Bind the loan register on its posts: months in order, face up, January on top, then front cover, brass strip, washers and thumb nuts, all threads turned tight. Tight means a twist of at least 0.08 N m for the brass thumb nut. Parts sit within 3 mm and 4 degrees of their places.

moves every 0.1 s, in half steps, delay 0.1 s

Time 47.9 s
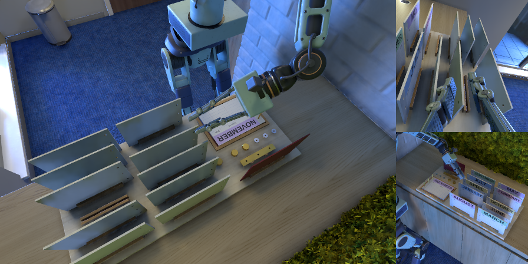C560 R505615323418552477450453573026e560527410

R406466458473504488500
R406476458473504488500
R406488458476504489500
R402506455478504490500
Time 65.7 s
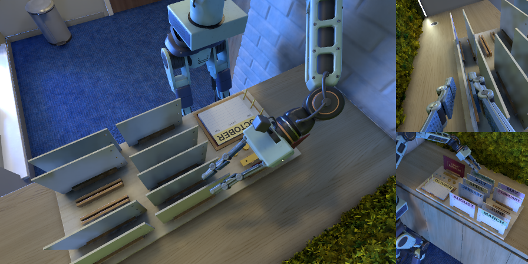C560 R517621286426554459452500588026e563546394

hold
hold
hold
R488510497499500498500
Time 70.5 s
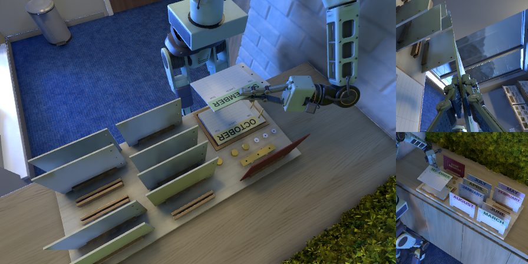C560 R545626354401508507493401514003e584558408

R533594495517500508500
R523566497511498506500
R513542499508498503500
R506522498
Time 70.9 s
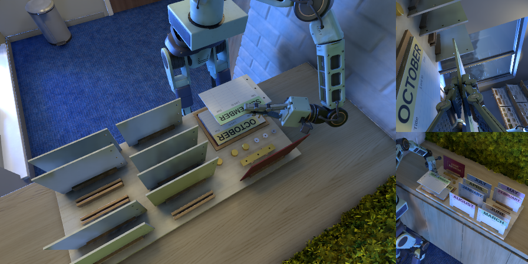C560 R551643354400501507499400503003e587581403

R504512498
R502506499501500502500
hold
hold
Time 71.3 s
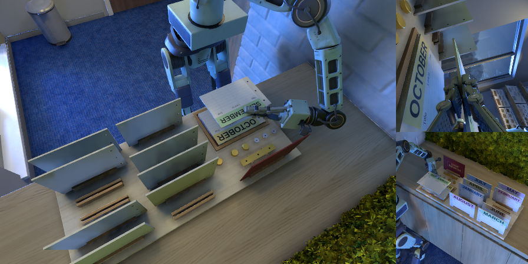C560 R552645354400500507500400502003e587585402

hold
R498502486
R496506471
R496506469
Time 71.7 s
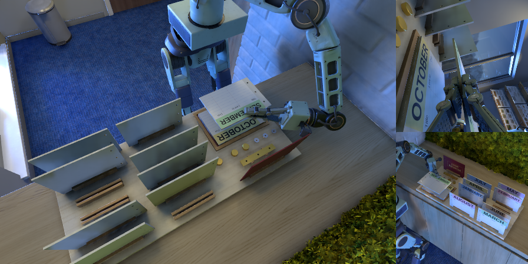C560 R552646353400500507500400502003e587586402

R495504474
R497504484
R499506492
R501508497
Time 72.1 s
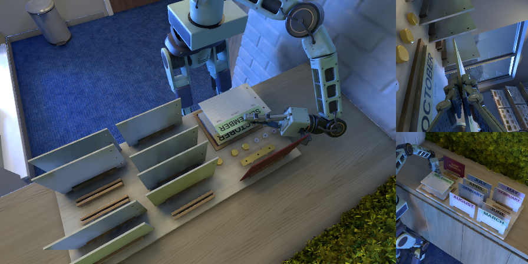C560 R551647347400500508500400501003e584591399

R500508500
R500508500
R500508500
R500506500
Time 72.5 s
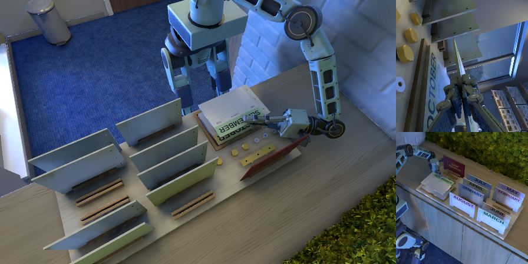C560 R551649347400500507500400502003e584593398

R500504500
R500502500500500500500
R500502500
hold
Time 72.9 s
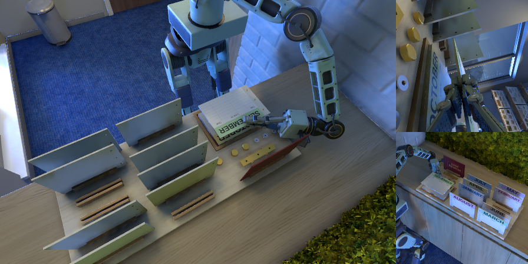C560 R551650347400500507500400501003e584594398

hold
R500504500501500497500
R500510500499500494500
R500512500499500492500
R500512500499500492500
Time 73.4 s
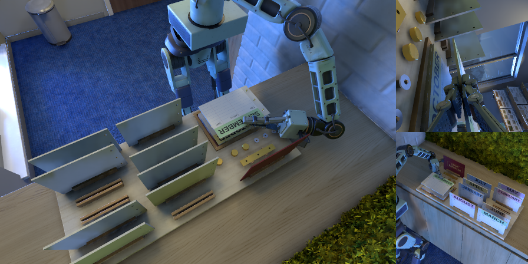C560 R551651347400502507498400501003e584594398

R500510500499500492500
R500510500501500491500
R500510500501500491500
R500510500499500492510
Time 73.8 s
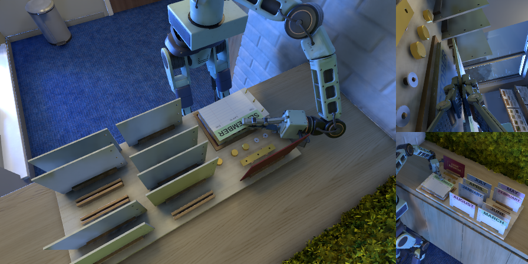C560 R551653347401508507492400502003e584591398

R500506500498498496504
R500500500
R502498499500500500500
hold
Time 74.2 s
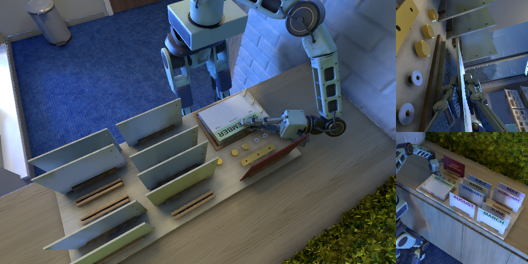C560 R551655347401512506488401502010e584589398

R510502498497498497500
R522506495493494494500
R527508493492490492500
R527508493492490492500
